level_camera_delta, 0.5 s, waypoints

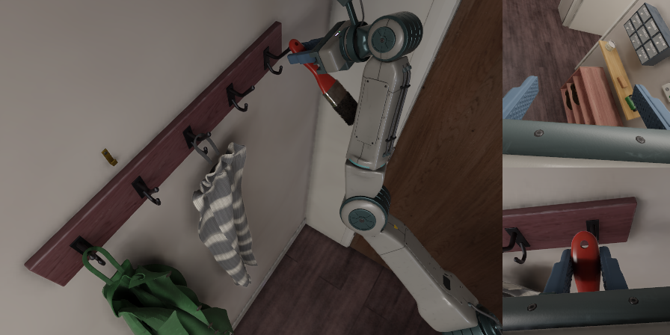R 64 487 601, -70 51 50, 58 1 81, 30. L 269 641 -659, -83 50 -26, -50 -43 76, 110. Camera 2215, -6 84 55, 100 8 0

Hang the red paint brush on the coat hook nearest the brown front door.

R502507515499500499490 L499500500
